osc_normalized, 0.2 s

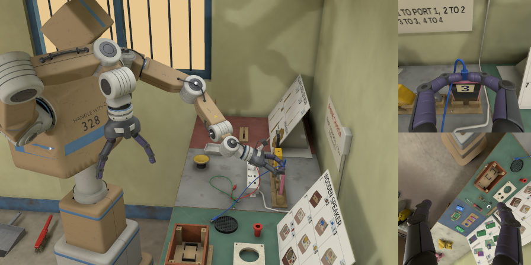R 343 -260 1251, 0 0 -100, 64 77 0, 126, tips 0 -74 146, 0 74 147. L 677 327 956, 89 25 -37, 27 -96 0, 7, tips 0 12 129, 0 -11 130. Base. Camera 858 -1057 1854, -32 82 -48, 93 36 -1

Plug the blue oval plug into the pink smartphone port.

[0.000, 0.000, 0.000, 0.000, 0.000, 0.000, -1.00, 0.000, 0.000, 0.000, 0.000, 0.000, 0.000, -0.015, -0.004, 0.011, 0.000, 0.000, 0.000, 0.68, 0.000, 0.058, 0.018, 0.000, -0.076, 0.026, 0.000, 0.000, 0.000]
